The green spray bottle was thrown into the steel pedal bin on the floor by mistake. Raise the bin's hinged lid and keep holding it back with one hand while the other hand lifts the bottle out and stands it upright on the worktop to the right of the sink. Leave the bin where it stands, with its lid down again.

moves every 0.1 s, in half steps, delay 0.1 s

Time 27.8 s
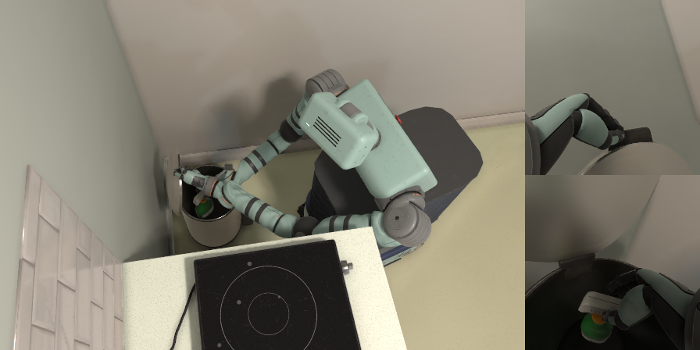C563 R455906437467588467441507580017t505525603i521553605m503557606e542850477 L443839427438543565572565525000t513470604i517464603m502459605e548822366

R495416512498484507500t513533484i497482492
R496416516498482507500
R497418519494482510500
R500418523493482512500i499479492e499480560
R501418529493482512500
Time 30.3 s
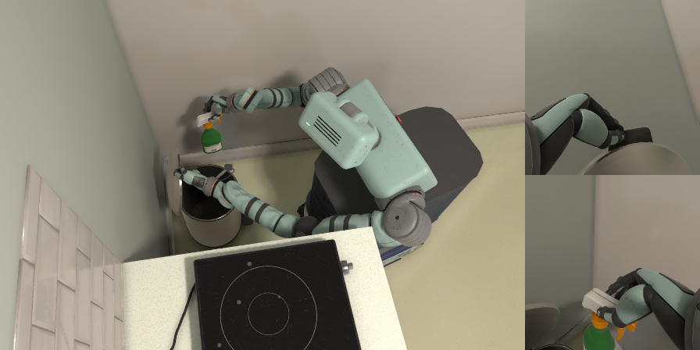C563 R465837479449581470450500586018t515524604i520555605m502553605e554841505 L443839427438543565572565525000t512471605i517464603m502459605e548822366

Rt504535482i496477490m502488494
L506498498498498501500t499491497
R502492501 L516500500498490501500e517518508
R503492503 L528502503500480500500e531532515
R504494507500502500500 L538504504502474499500e536536518
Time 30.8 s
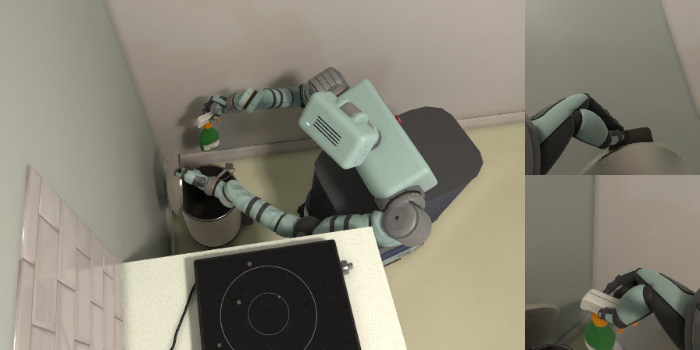C563 R465837479449581470450500587018t512524604i524554605m504555605e554841505 L444839428436544563571565527000t512471605i517464603m502459605e549823367

R506494509500504500500 L545508505502470501500e536532518
R507492511501506502500t509534483i492478489m500485493 L553512505502468501500e534526518
R506492515501506502500 L557516506502468501500e529522515
R506494517500506500500 L562522507505472503500e521516511
R508494514500506500500 L566530508505476505500t500490497i500501499m503509495e519514508
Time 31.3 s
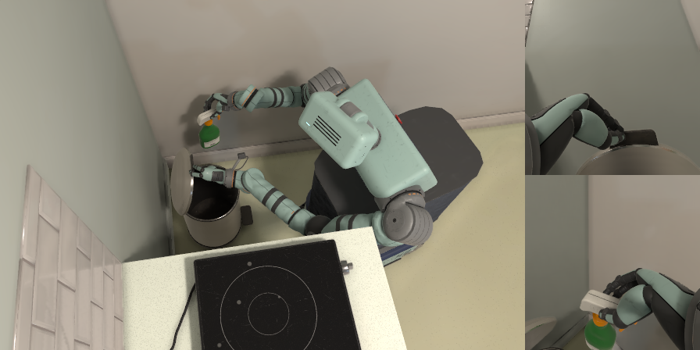C563 R466837483448581472454500589018t512524604i523554605m506555605e556841506 L458843430420542543559565548000t511472605i517466602m501458606e560834371

R508492514501506502500t509535482 L570536508503482505500e516512504
R508492514501506502500 L570542508504488507500e512510499
R507494513 L568550507503494510500e505504497
R507494511500504500500 L568556507500500508500e499500496
R504494507 L563562504498504509500t502489497i500501500e504502501
